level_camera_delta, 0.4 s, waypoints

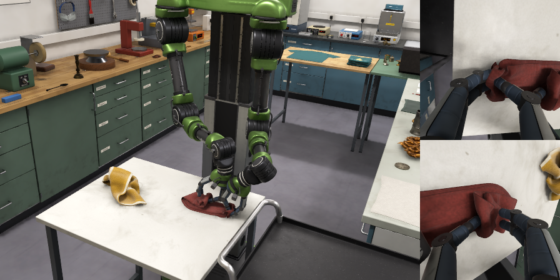R 20 878 1405, -51 84 18, -79 -54 30, 30, tips 0 -24 145, 12 23 146, -12 23 146. L 124 901 1342, -15 99 6, -92 -16 35, 0, tips 0 13 145, 12 -2 147, -12 -2 146. Base. Camera 1045, 2 41 91, 100 -4 0

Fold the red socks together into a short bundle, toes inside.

R511489495497501489501t500500500i500501501m500500500 L499497501498500498500t500474486i500521488m500519489 B500500500
